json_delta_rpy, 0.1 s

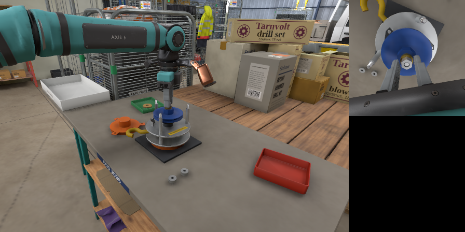R 713 5 175, 0 0 -100, 84 55 0, 27. Base. Camera 260 -521 454, 61 66 -43, 74 -67 2

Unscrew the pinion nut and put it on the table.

{"arm": {"position": {"x": 0.3, "y": -0.2, "z": -0.5}, "rotation": {"roll": -0.1, "pitch": -0.4, "yaw": -11.7}}}
